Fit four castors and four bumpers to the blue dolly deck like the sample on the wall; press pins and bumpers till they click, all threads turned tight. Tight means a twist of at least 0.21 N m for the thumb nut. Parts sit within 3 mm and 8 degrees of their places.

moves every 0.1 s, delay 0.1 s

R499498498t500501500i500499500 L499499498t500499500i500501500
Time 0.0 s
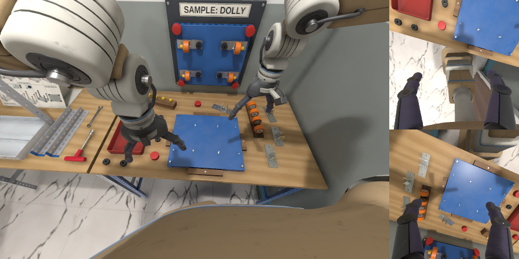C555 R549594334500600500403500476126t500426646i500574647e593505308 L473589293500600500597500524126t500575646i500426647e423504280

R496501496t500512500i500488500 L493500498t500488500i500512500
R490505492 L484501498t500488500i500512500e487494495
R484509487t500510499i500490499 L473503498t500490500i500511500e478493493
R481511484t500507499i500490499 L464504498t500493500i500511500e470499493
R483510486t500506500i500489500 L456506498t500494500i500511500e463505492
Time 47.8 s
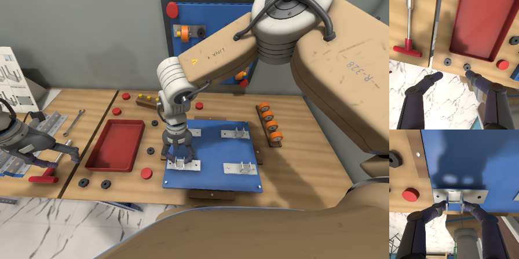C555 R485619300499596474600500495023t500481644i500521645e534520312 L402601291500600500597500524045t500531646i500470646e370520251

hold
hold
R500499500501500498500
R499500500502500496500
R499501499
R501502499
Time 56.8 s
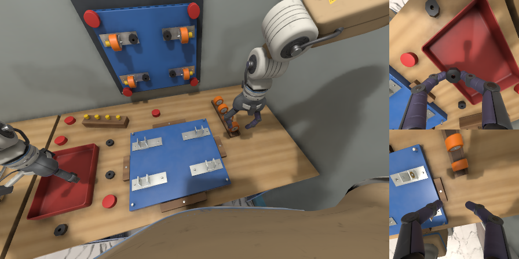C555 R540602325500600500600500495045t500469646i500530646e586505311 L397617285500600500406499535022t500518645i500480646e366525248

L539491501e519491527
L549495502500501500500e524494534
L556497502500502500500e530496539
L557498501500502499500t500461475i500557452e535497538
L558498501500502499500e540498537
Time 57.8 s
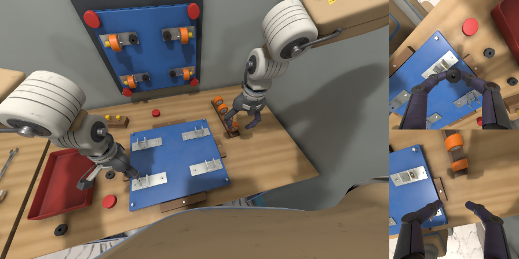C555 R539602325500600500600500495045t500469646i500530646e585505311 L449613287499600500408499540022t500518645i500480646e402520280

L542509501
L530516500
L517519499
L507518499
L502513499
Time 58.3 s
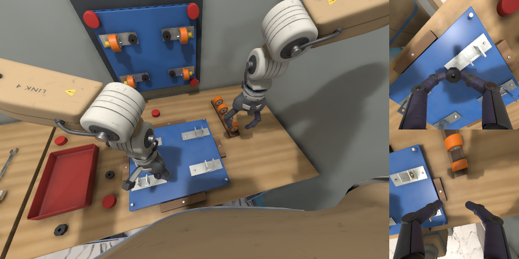C555 R539602325500600500600500495045t500469646i500530646e585505311 L468619288500600500409500541022t500518645i500480646e421527287

L500506499
L499501498500501500500
L499499499
hold
hold
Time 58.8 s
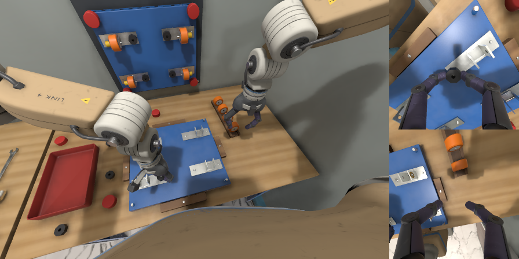C555 R539602325500600500600500495045t500469646i500530646e585505311 L469624288500600500409500542022t500518645i500480646e422530287

hold
hold
hold
Li500557451
L498499498
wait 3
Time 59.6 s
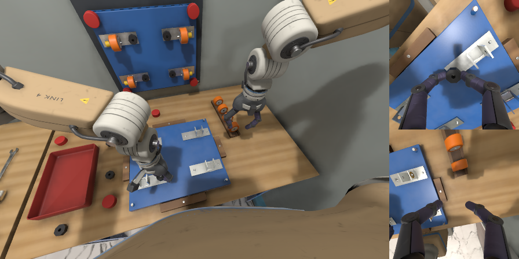C555 R539602325500600500600500495045t500469646i500530646e585505311 L469624288500600500409500542022t500518645i500480646e422530287

L498500499500500498500e494499499
L497501500499500496500e489501498
L497501500
L498502499
L500503498500500499500
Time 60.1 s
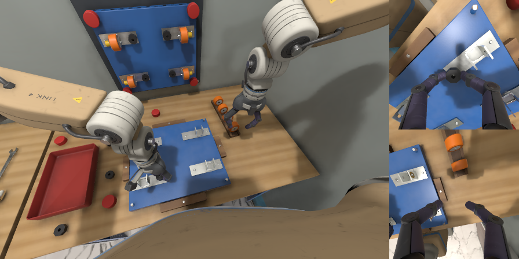C555 R539602325500600500600500495045t500469646i500530646e585505311 L468624288503600499409503542022t500518645i500480646e419530287

L500502498
L499502499
L499502499500503500500
L499501499500520500500
L499500499500538500500
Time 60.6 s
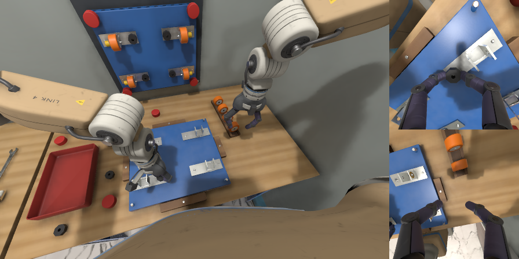C555 R539602325500600500600500495045t500469646i500530646e585505311 L468626288504600498412504547022t500518645i500480646e418531287

L499500499500546500500
L499500499500550500500e509491500
L499500499500549500500
L499500499500550500500
L499500499500549500500
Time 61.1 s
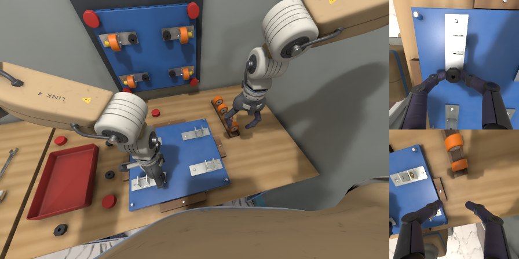C555 R539602325500600500600500495045t500469646i500530646e585505311 L468626288501600496477504597022t500518645i500480646e422527287

L499500499500549500500e513489499
L499499499500550500500
L499499499500546500500
L499499499500529500500
hold
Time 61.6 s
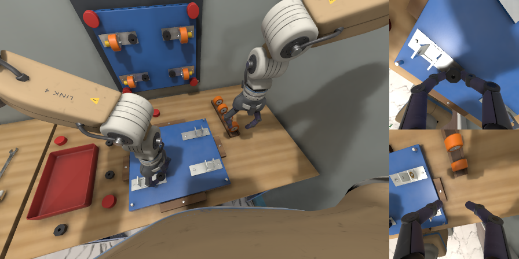C555 R539602325500600500600500495045t500469646i500530646e585505311 L468626288498600496558504581022t500518645i500480646e428522286

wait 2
L498498499t500478490i500536481
Lt500501500i500501500
L498497499t500502500i500498500
L498495499t500503500i500496500
L499487499t500507500i500493500
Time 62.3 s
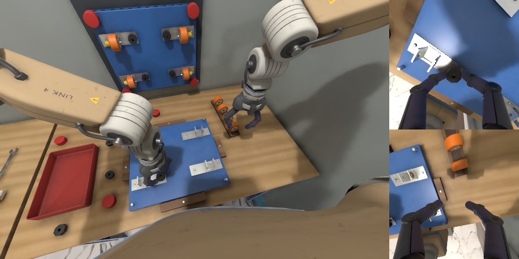C555 R539602325500600500600500495045t500469646i500530646e585505311 L468626288498600496561504579027t500521645i500478647e428521286

L498478497500501500500t500508501i500493500
L488474492499503499500i500496500
L474475486497506499500
L460484479494510498500
L449492474492513498500
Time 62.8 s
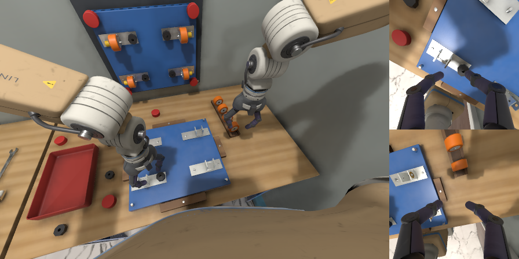C555 R539602325500600500600500495045t500469646i500530646e585505311 L461615285499600494566505575042t500530646i500471647e421513283

L445497472491515497500e449496482
L447499472491517496500e451497478
L446499472490518494500e448503473
L447499472490518494500e447513470
L446499472490518494500e450519467
